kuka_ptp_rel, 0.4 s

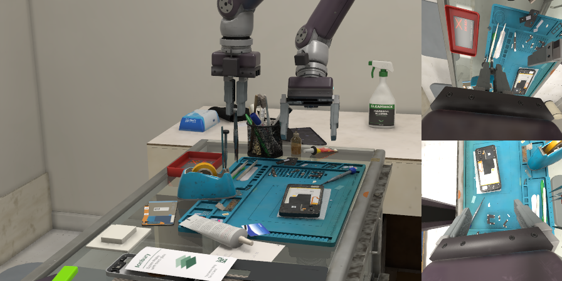R joints -6 17 78 54 55 47 44, 414 -17 102, -8 59 -80, 99 14 0, 94. L joints -20 56 12 58 -3 53 112, 566 12 153, 3 3 -100, -100 -1 -3, 14. Torso joints 920. Base. Camera 122 1414 486, 33 -91 -26, -94 -33 -3

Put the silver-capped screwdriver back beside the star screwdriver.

R: PTP_REL {A1 0.05, A2 0.15, A3 0.59, A4 -0.61, A5 0.09, A6 -0.06, A7 -0.19}
L: PTP_REL {A1 0.45, A2 6.05, A3 -2.68, A4 -5.66, A5 0.08, A6 2.20, A7 -0.39}
L: GRIP(0.0)
SET_torso({t1 2.9})
